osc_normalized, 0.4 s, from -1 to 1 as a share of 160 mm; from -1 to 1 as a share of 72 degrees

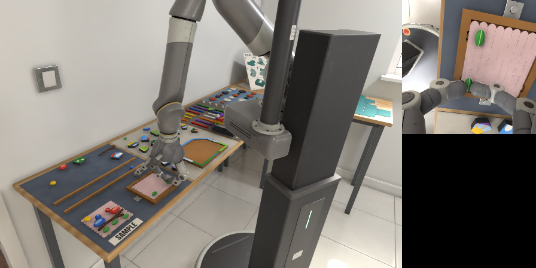R 166 372 831, 2 1 -100, 81 59 2, 5, tips 0 -16 158, 30 119 162, 0 12 161, -30 116 164. Base. Camera -552 644 1414, 78 -43 -45, -46 -88 4

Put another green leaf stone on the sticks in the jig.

[-0.003, 0.000, -0.065, -0.001, 0.000, -0.006, 1.00, 0.000, -0.006, 0.006, 0.000, 0.000, 0.000, 0.000, 0.000, 0.000, 0.000, 0.000, 0.000, 0.000, 0.000, 0.000]
